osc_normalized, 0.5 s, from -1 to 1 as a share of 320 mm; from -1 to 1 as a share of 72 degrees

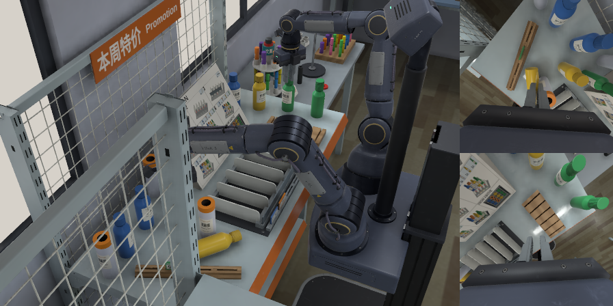R 426 -340 272, 0 0 -100, -57 -82 0, 14. L 488 345 227, 0 0 -100, 67 -74 0, 3. Base. Camera -113 1234 1278, 35 -69 -64, -90 -43 -2

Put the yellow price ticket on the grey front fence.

[0.000, 0.000, 0.000, 0.000, 0.000, 0.000, 0.74, -0.215, -0.385, 0.044, 0.000, 0.003, 0.178, 1.00, 0.000, 0.000, 0.000]
